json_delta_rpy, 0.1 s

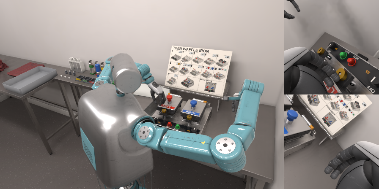R 494 -343 290, 0 0 -100, 77 64 0, 34, tips 15 22 125, 23 71 126, 6 71 125. L 357 85 184, 2 -5 -100, -28 96 -6, 22, tips 15 -28 125, 24 -65 126, 7 -65 125. Base. Camera -252 -741 909, 43 72 -54, 82 -56 -9

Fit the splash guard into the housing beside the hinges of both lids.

{"left": {"position": {"x": 3.3, "y": 25.9, "z": -7.2}, "rotation": {"roll": -0.3, "pitch": 0.2, "yaw": 1.3}, "grip": 0.22, "middle": {"middle_x": 0.0, "middle_y": -0.2, "middle_z": 1.0}}}
